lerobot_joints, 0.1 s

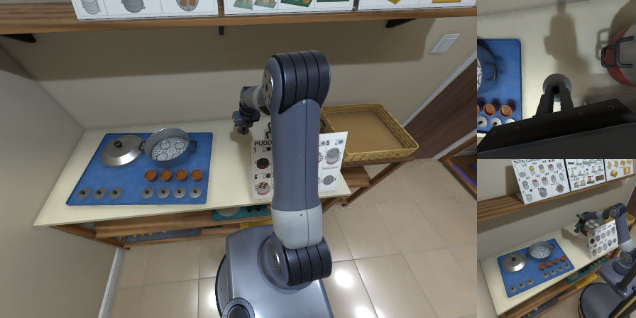R joints -5 44 79 4 40 -10, 617 61 995, 28 7 -96, 22 -98 0, 14. Torso joints 577. Base. Head -6 54. Camera 14 146 1593, 58 -6 -81, -10 -99 0
{"j1.pos": -5.2, "j2.pos": 43.6, "j3.pos": 79.3, "j4.pos": 3.8, "j5.pos": 40.4, "j6.pos": -10.1, "grip.pos": 13, "t1.pos": 577.1, "forward.pos": 0.0, "left.pos": 0.0, "turn_left.pos": 0.0, "pan.pos": -5.8, "tilt.pos": 54.4}

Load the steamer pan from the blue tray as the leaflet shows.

{"j1.pos": 0.3, "j2.pos": 45.0, "j3.pos": 76.2, "j4.pos": 4.2, "j5.pos": 41.6, "j6.pos": -11.8, "grip.pos": 0, "t1.pos": 577.1, "forward.pos": 0.0, "left.pos": -0.2, "turn_left.pos": 0.0, "pan.pos": -5.7, "tilt.pos": 54.4}
